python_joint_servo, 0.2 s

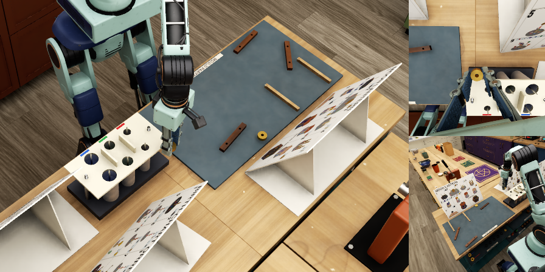R joints -3 39 -32 83 21 64 -57, 563 -174 162, 0 0 -100, 41 -91 0, 27. Torso joints 406. Base. Camera 1296 -801 1539, -41 42 -81, 62 78 9
arm.servo_j([-0.049, 0.672, -0.553, 1.450, 0.370, 1.120, -0.987])
arm.gripper.move(0.027)
torso.move(0.406)
base.move(0.000, 0.000, 0.000)

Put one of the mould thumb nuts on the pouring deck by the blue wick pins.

arm.servo_j([0.014, 0.656, -0.520, 1.433, 0.334, 1.139, -1.165])
arm.gripper.move(0.021)
